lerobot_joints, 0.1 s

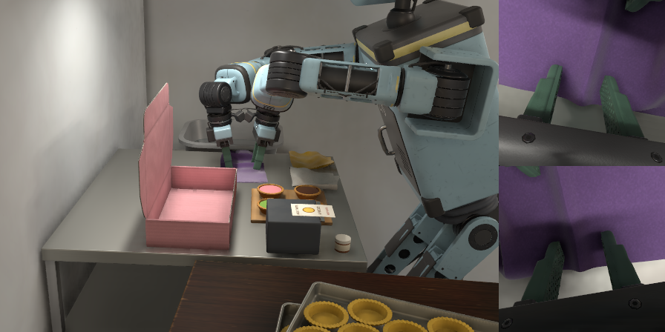R joints 105 18 -94 75 92 -89 -130, 525 -93 15, -19 -3 -98, -12 99 0, 39. L joints 118 -8 -112 86 85 -70 102, 443 -102 15, 19 3 -98, 12 -99 -1, 39. Torso joints 433. Base. Camera 460 1450 580, 0 -94 -35, -100 -1 3
{"right_j1.pos": 105.3, "right_j2.pos": 18.2, "right_j3.pos": -94.1, "right_j4.pos": 75.0, "right_j5.pos": 92.2, "right_j6.pos": -88.7, "right_j7.pos": -130.2, "right_grip.pos": 35, "left_j1.pos": 118.1, "left_j2.pos": -7.9, "left_j3.pos": -111.9, "left_j4.pos": 85.5, "left_j5.pos": 84.9, "left_j6.pos": -70.3, "left_j7.pos": 102.3, "left_grip.pos": 36, "t1.pos": 432.9, "forward.pos": 0.0, "left.pos": 0.0, "turn_left.pos": 0.0}

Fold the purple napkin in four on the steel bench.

{"right_j1.pos": 105.0, "right_j2.pos": 18.4, "right_j3.pos": -94.2, "right_j4.pos": 75.0, "right_j5.pos": 91.9, "right_j6.pos": -88.2, "right_j7.pos": -130.4, "right_grip.pos": 32, "left_j1.pos": 117.8, "left_j2.pos": -7.8, "left_j3.pos": -112.3, "left_j4.pos": 85.4, "left_j5.pos": 84.5, "left_j6.pos": -69.9, "left_j7.pos": 102.4, "left_grip.pos": 31, "t1.pos": 432.3, "forward.pos": 0.0, "left.pos": 0.1, "turn_left.pos": 0.0}
